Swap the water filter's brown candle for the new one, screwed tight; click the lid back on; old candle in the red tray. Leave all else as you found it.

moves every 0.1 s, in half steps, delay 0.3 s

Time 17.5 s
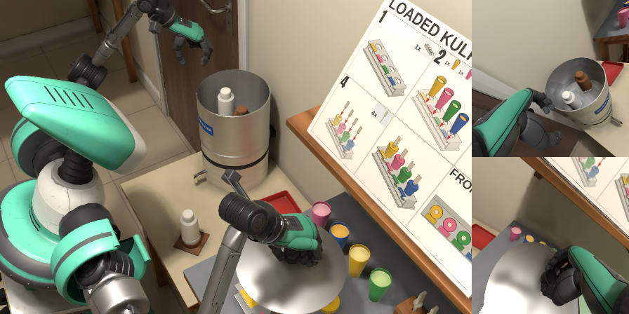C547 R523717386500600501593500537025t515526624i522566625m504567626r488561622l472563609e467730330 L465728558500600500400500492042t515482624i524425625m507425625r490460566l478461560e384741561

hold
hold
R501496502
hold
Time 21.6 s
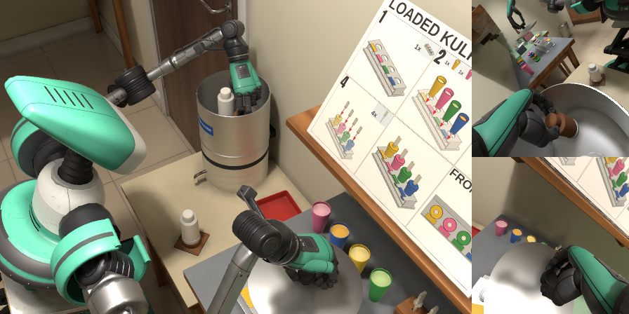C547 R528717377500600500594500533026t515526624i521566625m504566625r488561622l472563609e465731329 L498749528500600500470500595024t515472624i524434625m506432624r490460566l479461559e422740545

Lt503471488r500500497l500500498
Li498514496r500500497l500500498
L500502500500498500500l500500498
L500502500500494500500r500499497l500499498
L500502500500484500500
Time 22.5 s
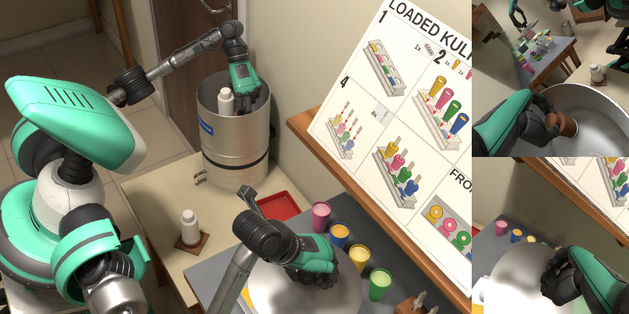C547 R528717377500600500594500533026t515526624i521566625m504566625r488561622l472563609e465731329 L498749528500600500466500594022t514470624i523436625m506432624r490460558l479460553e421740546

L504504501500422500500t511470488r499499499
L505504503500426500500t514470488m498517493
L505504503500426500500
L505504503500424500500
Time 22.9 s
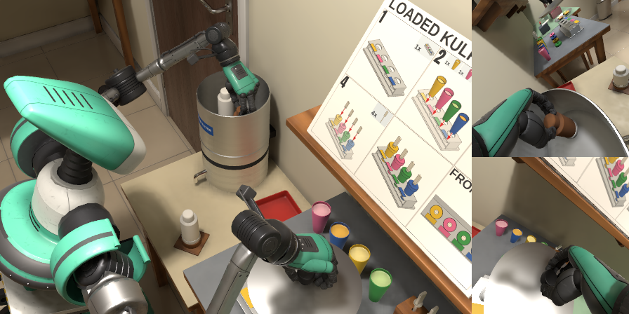C547 R528717377500600500594500533026t515526624i521566625m504566625r488561622l472563609e465731329 L498749527500600500432500573020t507470623i523439624m507431624r490459557l478459551e413744551

L502506501500418500500
L500504500500432500500i498514496m500515495r500499499
L500504500500462500500t503471488i498514495
hold
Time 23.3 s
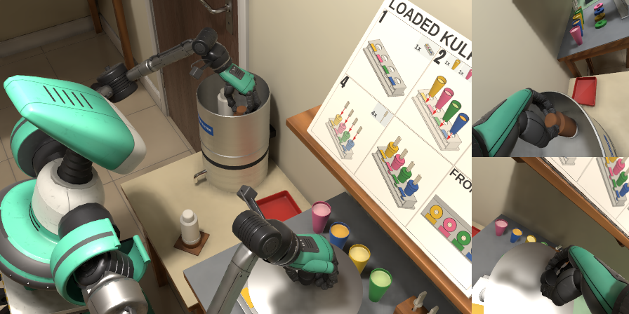C547 R528717377500600500594500533026t515526624i521566625m504566625r488561622l472563609e465731328 L499749527500600500405500530021t516470623i523436625m506432624r490458556l478459551e407744554

hold
Rt500524492i500487496m500489495
L500500500500500500500
hold
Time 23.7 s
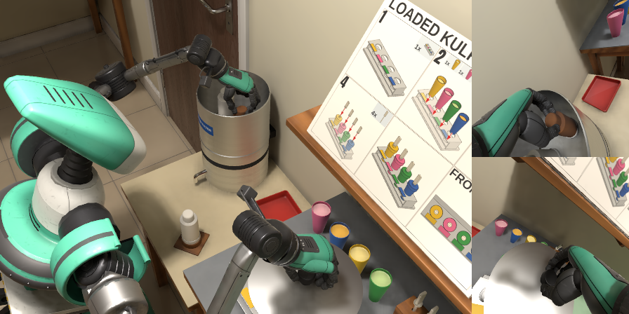C547 R528717377500600500594500533026t515526624i521566625m504566625r488561622l472563609e465731328 L499749527501600500400501500021t517470623i523435625m506432624r490457556l478459551e406743555

hold
Lt502471488
Lt501475491i499512496m500513495
L498502501500504500500t500489497i500505499m500506498
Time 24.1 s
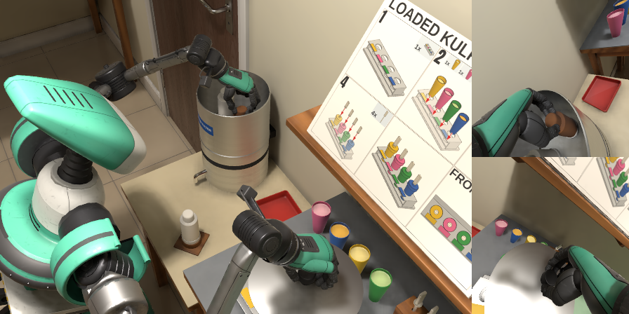C547 R528717377500600500594500533025t514526624i522565625m504567625r488561622l472563609e465731329 L499749527501600500400501500021t517470623i523435625m506432625r490457556l478459551e406743555

L498504501501512502500t501500500i500499500m500499500
Rt502524492 L499506502501530502500t500501500
L501504502501550502500t500502500i499499500m500498500
L499502502500572500500t499502500i500499500
L499498504500588500500i500499500m500499500
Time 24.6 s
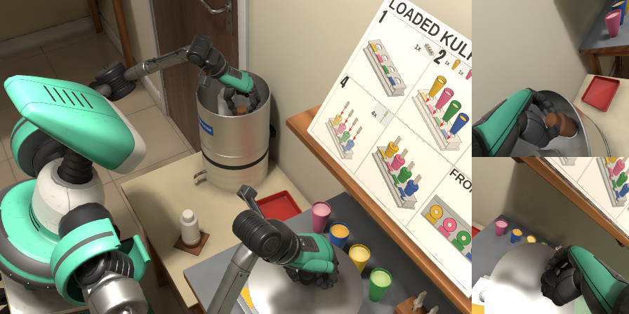C547 R528717377500600500594500533025t514526624i522565625m504567625r488561622l472563609e465731328 L499749527501600500400501504023t517471624i524434625m505432625r490457556l478459551e406743555

L499498504500596500500
L501496504500598500500m500501500
L501496504499596498500m500502500
L501496504499588498500
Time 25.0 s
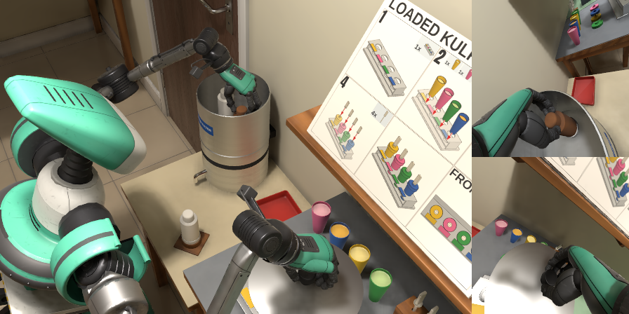C547 R528717377500600500594500533025t514526624i522566625m504567625r488561622l472563609e465731328 L499750528500600501412500547028t517474624i523431625m505430625r490457556l478459551e408745553

Rt503524492m501488495 L500498500500560500500
Lm500501500
L498500501500506500500
hold
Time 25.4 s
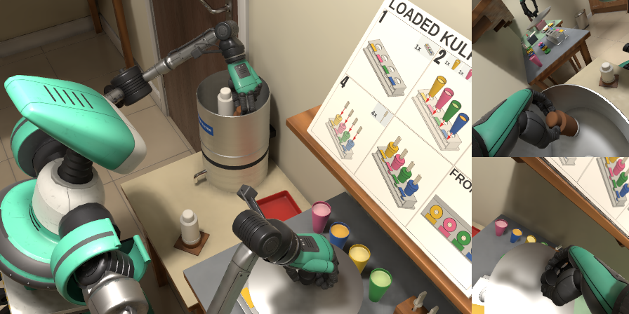C547 R528717377500600500594500533025t514526624i522566625m504567625r488561622l472563609e465731328 L499750529501600500459501591028t517474624i523431625m505431625r490457556l478459551e420741546

hold
L498500501502494499500t498498500i500499500m501499500r500503510l501502509
L498498501502488499500
L498498501500468500500e474508520
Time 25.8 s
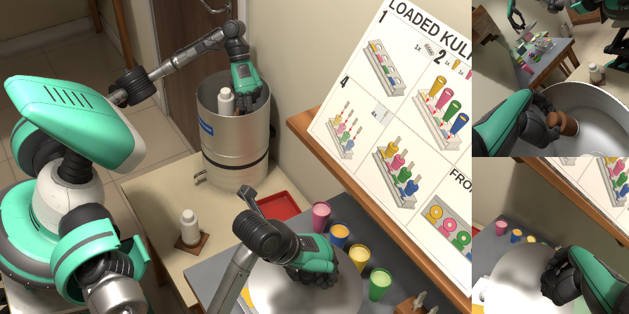C547 R528717377500600500594500533025t515526624i522566625m504567625r488561622l472563609e465731328 L499750528500600499471501596028t517474624i523431625m505431625r490457556l478459551e423740544

L498500501500446500500t500497500
L498502499500420500500t500496500i500502500m500502500
L498502499500400500500t502484495i499508498m500509497r500499498l500500498
L499500498500388500500t503473490i499515496m499514495r500500497
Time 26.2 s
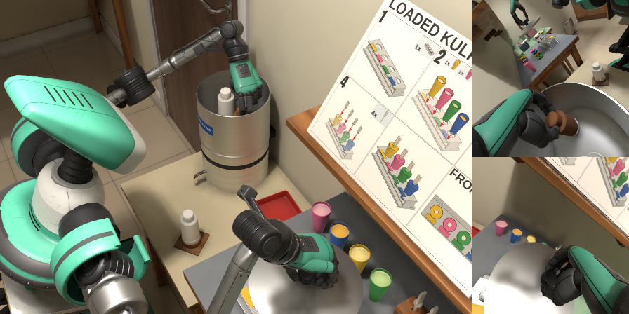C547 R528717377500600500594500533025t515526624i522566625m504567625r488561622l472563609e465731328 L499749529500600500461500592028t515473624i523430625m506430625r490460565l479461559e420740546

L499500498500386500500t505470488i498515496m499515494l501500497e453496526
L499500498499386498500t505470487i498516495m499516494r500500497
L500500500499386498500r500500497l501499498
L502500499499386498500l500500498
